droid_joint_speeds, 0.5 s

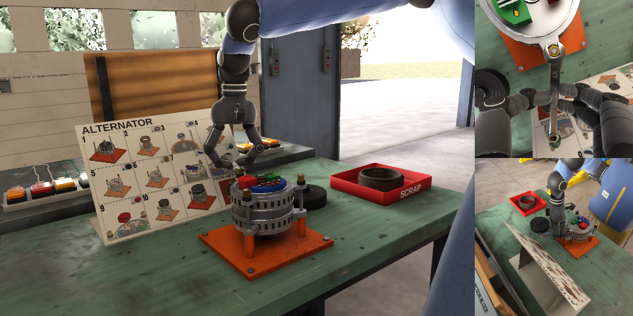R joints 132 12 -110 100 -69 38 107, 695 97 959, 2 6 -100, 31 95 7, 7, tips 0 -15 157, 15 15 159, -15 15 161. Torso joints 398. Base. Camera -76 459 1207, 87 -42 -26, -45 -89 -6

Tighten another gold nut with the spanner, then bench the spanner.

[0.00, -0.02, -0.02, -0.04, 0.00, 0.00, -0.12, 1.00, 0.000, 0.000, 0.000, 0.000, 0.000, 0.000, 0.000, 0.000, 0.000, 0.000, 0.000, 0.000, 0.000]
